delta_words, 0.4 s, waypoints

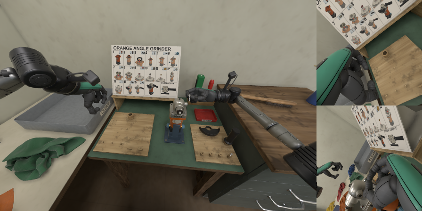R 140 290 406, -83 -1 -56, -56 14 82, 0, tips 17 39 106, 19 52 108, 7 44 65, -10 42 58, -22 41 53. L -225 275 316, 0 100 0, -9 0 -100, 15, tips 17 -26 106, 17 -69 107, 6 -44 74, -10 -40 66, -21 -39 59. Base. Head 0 31. Camera 517, 0 64 77, 100 0 0

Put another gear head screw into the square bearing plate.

R left 9 near 5 tipaway 1 ccw 1 tipleft 5t500504499i501496498m500500500r500500500l500500500 L right 0 open 1t500501500i500500500m500500500r500500500l500500500 B500500500
